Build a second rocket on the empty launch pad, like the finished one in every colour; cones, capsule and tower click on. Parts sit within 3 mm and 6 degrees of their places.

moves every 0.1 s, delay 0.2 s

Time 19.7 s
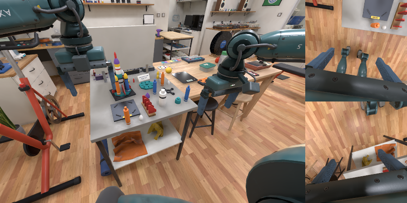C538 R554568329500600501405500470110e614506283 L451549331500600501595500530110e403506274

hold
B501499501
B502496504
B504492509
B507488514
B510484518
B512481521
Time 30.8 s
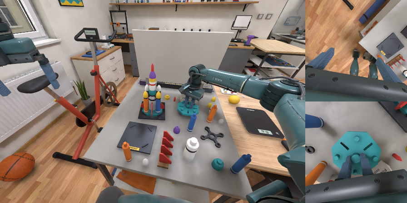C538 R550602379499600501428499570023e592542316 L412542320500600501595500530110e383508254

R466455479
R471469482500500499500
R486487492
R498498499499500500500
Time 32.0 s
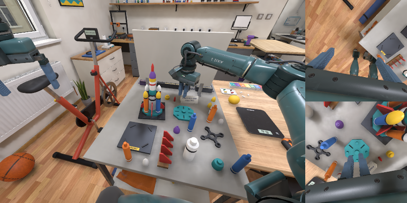C538 R538584371500600501428499569019e590536318 L412542321500600501595500530110e383508254

R515545512500498500500
R512537509500498501500
R509526507
R504514504
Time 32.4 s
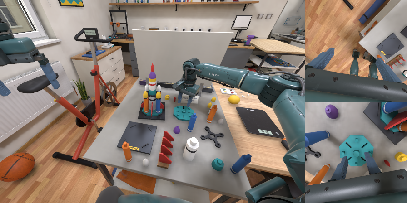C538 R544603376500600500426500567044e590543317 L412542320500600501595500530110e383508254

R501505501
hold
hold
R500506501
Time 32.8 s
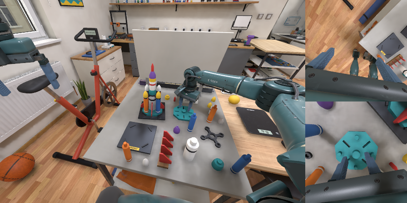C538 R546610378499600500425499566044e590546317 L412542320500600501595500530110e383508254

R500512501500500499500
R500514500
R500512500
R501507500
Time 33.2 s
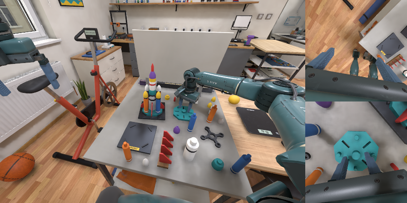C538 R546614378500600500425500566044e589548318 L412542320500600501595500530110e383508254

hold
hold
R500500500500500500460
R500500500500500500460
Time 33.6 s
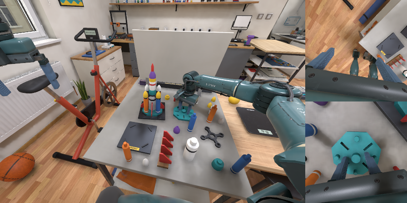C538 R546616378500600501425500566044e589549318 L412542321500600501595500530110e383508254

R500500500500500500460
R500500500500500500465
hold
hold
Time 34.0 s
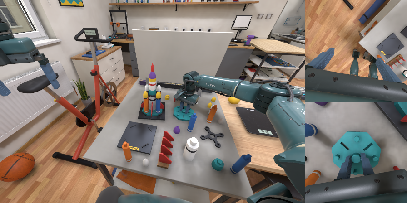C538 R546616378500600501425500566024e589549318 L412542321500600501595500530110e383508254

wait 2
R500488500
R500473500
R498457499
R495448496
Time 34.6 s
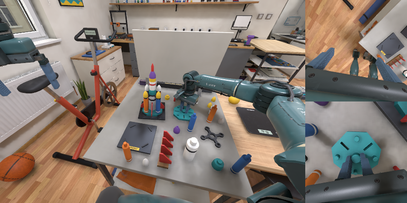C538 R547613378500600500425500566023e590546317 L412542320500600501595500530110e383508254

R488445492
R481447487500501500500e497478501
R472452482e494480503
R465458478e489482505
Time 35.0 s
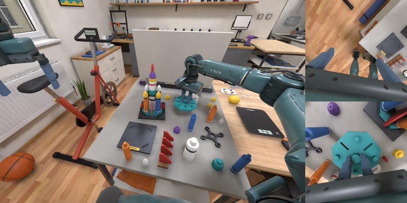C538 R543590376500600501425499566023e590538318 L412542321500600501595500530110e383508254

R460464475
R458469473500501500500
R454480471
R452493469
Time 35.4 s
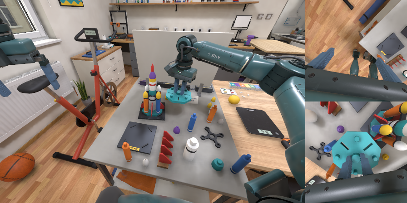C538 R527573365500600501426499567023e584531320 L412542320500600501595500530110e383508254

R453509470
R454522471
R458532474500501500500
R461538476
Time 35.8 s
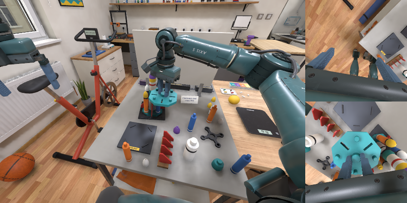C538 R508571354500600501426499567023e576530324 L412542321500600501595500530110e383508254

R464541477e473516506
R467543479500500501500e476516504
R473546484
R481547489500501501500
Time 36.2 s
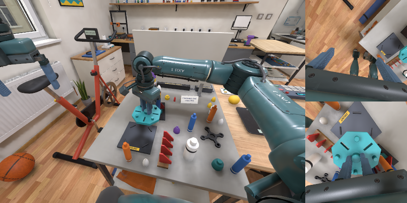C538 R491587343500600501427500568023e563537327 L412543320500600501595500530110e383508254

R490538494
R497527497
R500514500
hold
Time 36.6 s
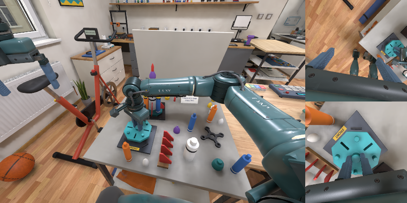C538 R482606337499600501427499569023e556545327 L412542320500600501595500530110e383508254

R500500500
hold
hold
R500501499499499499500
R500502499
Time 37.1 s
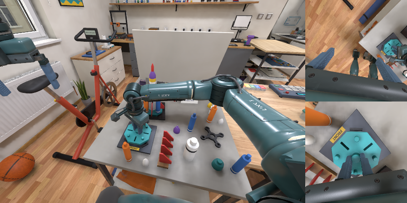C538 R481610337499600501427499569023e556547327 L412542321500600501595500530110e383508254

R501503499
R501503499
R500504499
R500505500499500500500
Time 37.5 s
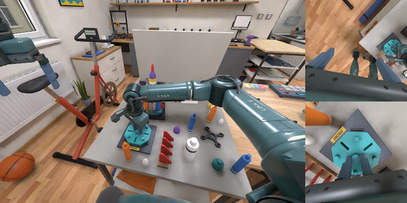C538 R482611337500600500427500568023e555548327 L412542321500600501595500530110e383508254

R500505500
R500505500
hold
hold
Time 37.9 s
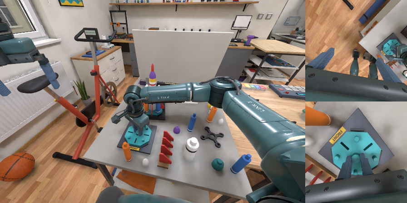C538 R482613337500600500427500568023e555549327 L412542321500600501595500530110e383508254

hold
R500500500
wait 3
R500500500500500500513
hold
hold
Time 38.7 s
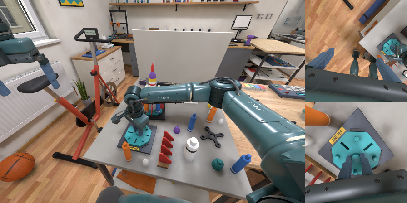C538 R482613337500600500427500568024e555549327 L412542320500600501595500530110e383508254

hold
R500496500
R501485499
R505475498500504500500
R513470494500515500500
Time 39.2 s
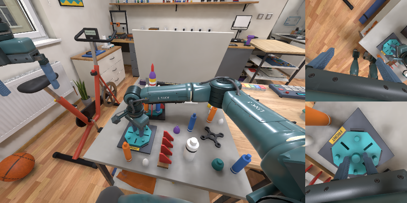C538 R482612337500600499427500568036e556548327 L412542320500600501595500530110e383508254

R521472490500525500500
R529482486500530499500
R535490483500532499486
R537496482500533500500
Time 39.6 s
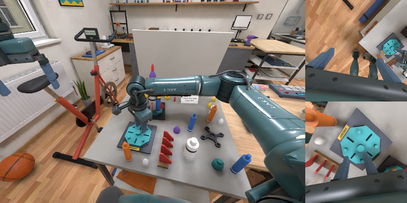C538 R487601334499600500443500582036e562543327 L412542321500600501595500530110e383508254

R536499483500533500500
R534500483499531500500
R530499485499527499500
R523499489500521499500
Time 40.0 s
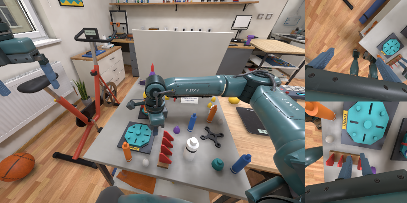C538 R504598326499600500495500600022e581543322 L412542321500600501595500530110e383508254

R515500493500514500500
R507501497
hold
R500500500500500499500
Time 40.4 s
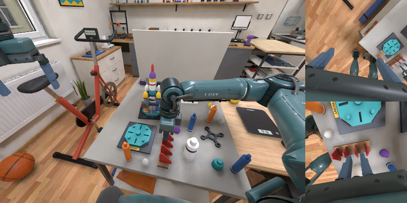C538 R513598322499600500522500598022e588543319 L412542321500600501595500530110e383508254

hold
hold
R500507501500501500500
R499515501
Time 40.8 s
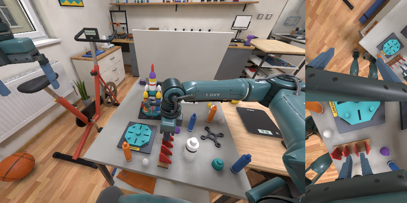C538 R513598321500600500523500597022e588543318 L412542321500600501595500530110e383508254

R499521501
R499523500500500501500
R500520499e500506499
R500515500e499502500
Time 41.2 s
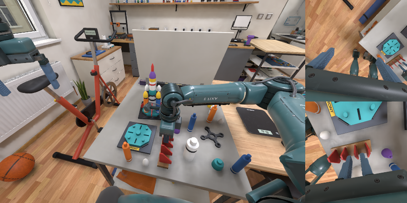C538 R513604322500600500524500597022e588545318 L412542320500600501595500530110e383508254

R500508500e499502500
hold
hold
R500500500500500500478
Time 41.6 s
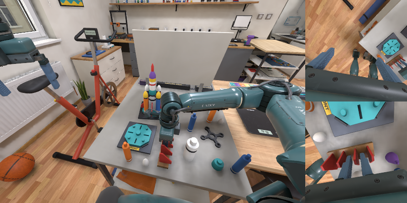C538 R513610322499600500524500597022e588547318 L412542320500600501595500530110e383508254

hold
hold
hold
hold
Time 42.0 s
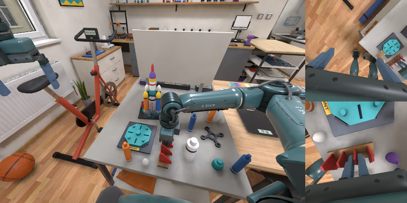C538 R513610322499600500524500597005e588547318 L412542321500600501595500530110e383508254

hold
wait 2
R499487501
R496474503
R482472512
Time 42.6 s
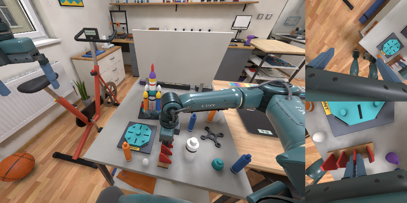C538 R513610322499600500524500597004e588547318 L412542321500600501595500530110e383508254

R466476521
R457485526
R456496526
R469508519501500500500
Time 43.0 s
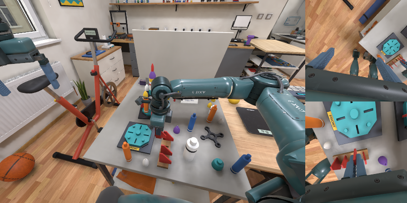C538 R500598330500600499524501597004e575543324 L412542320500600501595500530110e383508254

R484516511
R494513504
hold
R500501500
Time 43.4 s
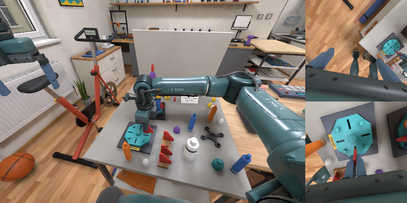C538 R491602335500600500524500597004e566545326 L412542320500600501595500530110e383508254

hold
hold
R500502500
R500503499
R500504499500499500500
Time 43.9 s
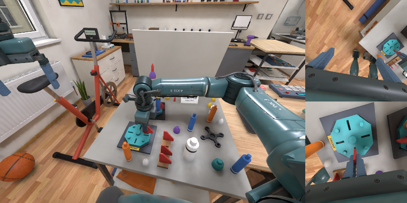C538 R491603335499600500524500597004e566545326 L412542321500600501595500530110e383508254

R500504499
R500505500
R500505500
R500505500
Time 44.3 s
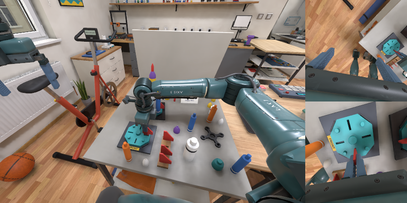C538 R491605335499600500523500597004e566546326 L412542321500600501595500530110e383508254

R500504500
R500504500
R500505500
R500505500
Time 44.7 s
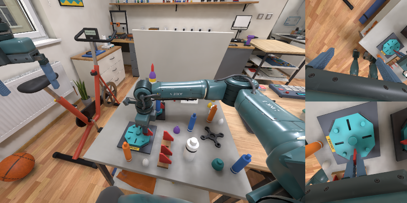C538 R491607335500600500523500597004e565547326 L412542321500600501595500530110e383508254

R500504500
hold
hold
R500500500
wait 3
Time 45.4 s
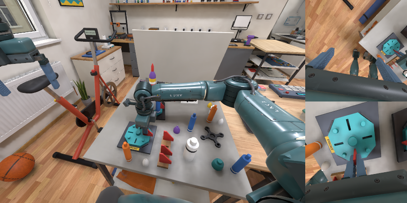C538 R491608335500600500523500597004e565548326 L412542320500600501595500530110e383508254

R500500500500500500513
hold
hold
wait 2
R500491500
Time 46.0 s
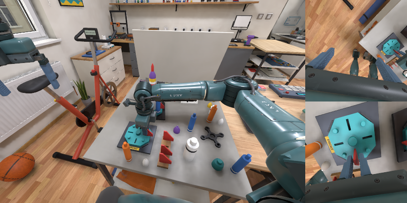C538 R491608335500600500523500597017e565548326 L412542321500600501595500530110e383508254

R500478500
R503463497
R508453492500500500505
R519463480
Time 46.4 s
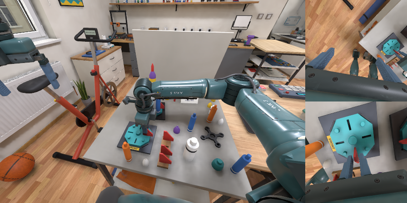C538 R491603335499600500523500597017e566546326 L412542320500600501595500530110e383508254

R532484467
R538503461
R536515461
R526521470
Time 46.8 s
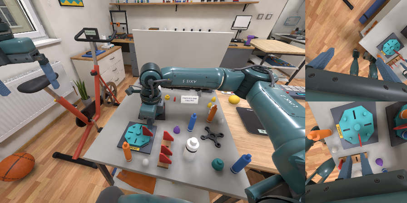C538 R501589324499600501523499597022e579540323 L412542321500600501595500530110e383508254

R515522483
R507515492
R502506497499500500500
hold
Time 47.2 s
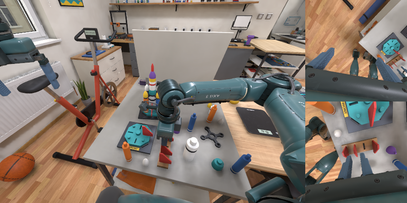C538 R511597313499600501523500597022e586544319 L412542321500600501595500530110e383508254

hold
R500507501500501500500
R500515501
R500521500
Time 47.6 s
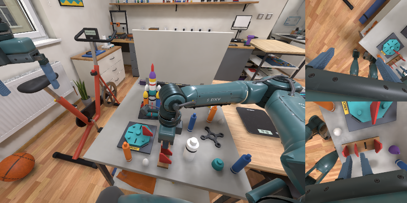C538 R511598313499600500523500597022e586544319 L412542321500600501595500530110e383508254

R500524500e498509499
R500521500500501500500e497505500
R500515500e498504500
R500508500500500500500e498503500
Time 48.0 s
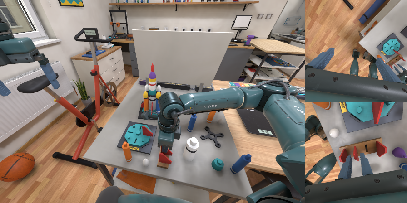C538 R511608313499600500524500597022e586548319 L412542320500600501595500530110e383508254

Re499501500
hold
R500499500500500500478
hold
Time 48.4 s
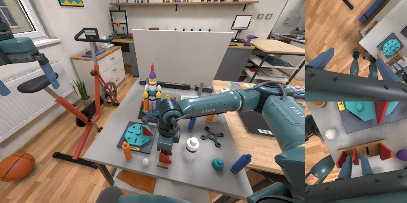C538 R511610313500600500524500597022e586549319 L412542321500600501595500530110e383508254

hold
hold
hold
hold
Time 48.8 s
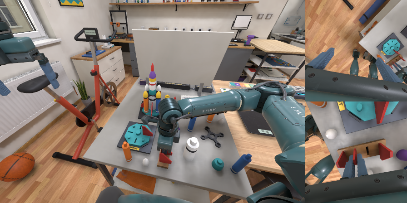C538 R511610313500600500524500597005e586549319 L412542321500600501595500530110e383508254

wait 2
R499488500
R498476501500502500500
R493472503500512500500
R488475505500523500500
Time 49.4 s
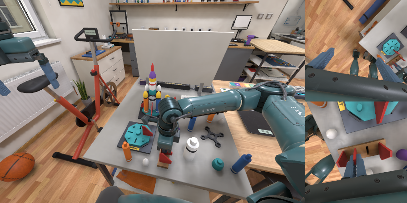C538 R511606313499600500525500597004e586546319 L412542320500600501595500530110e383508254

R483480508500530500500
R479485510500533500500
R476491511500533500500
R474495512500533500500
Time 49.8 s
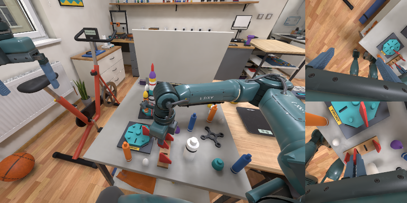C538 R505596316499600500558500581004e579543323 L412542321500600501595500530110e383508254

R473499511500533500500
R474503511500533500500
R475507511501533500500
R476510511501532500500
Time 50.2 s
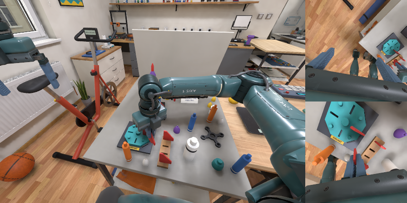C538 R495594320499600499587501549004e570543325 L412542320500600501595500530110e383508254

R477511510500531500500e479504502
R479512509500529501500e481504501
R484511507501522501500
R490510505501514500500
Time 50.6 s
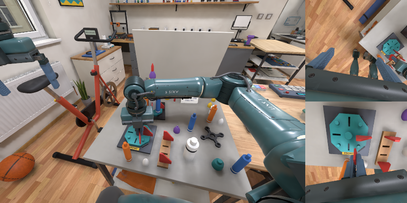C538 R483600326499600499600500496004e557547327 L412543320500600501595500530110e383508254

R495506503
R499502500500502500500
hold
hold
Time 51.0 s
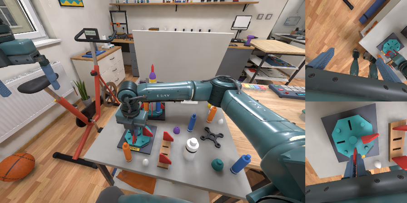C538 R479604328499600500598501478004e554548327 L412543320500600501595500530110e383508254

hold
R500501500
R500503500499500500500
R500504500
R500503500
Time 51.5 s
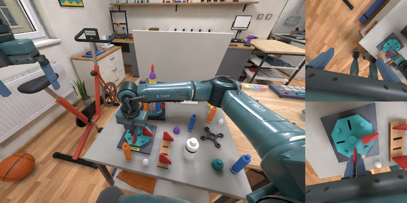C538 R479604328499600500597501477004e555548327 L412543321500600501595500530110e383508254

R500504500
R500505499
R500505499500500501500
R500504500
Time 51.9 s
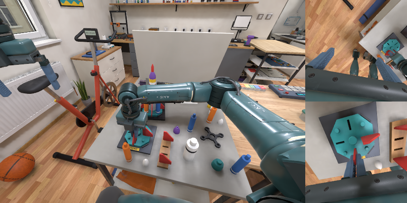C538 R479606328499600499597500477004e554549327 L412543321500600501595500530110e383508254

R500504500
R500504500
R500505500
R500504500
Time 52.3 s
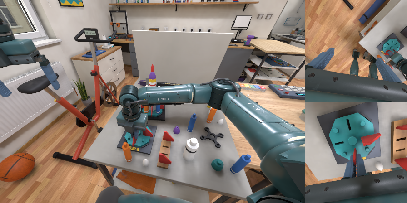C538 R479608327498600499597501477004e555551327 L412543321500600501595500530110e383508254

R500502500
hold
hold
R500501500500500500513
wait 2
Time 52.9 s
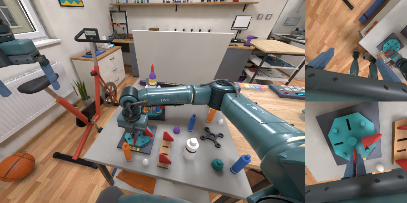C538 R479609327499600499597501477004e555551327 L412543321500600501595500530110e383508254

hold
R500494500
R500483500
R501471501500497500500
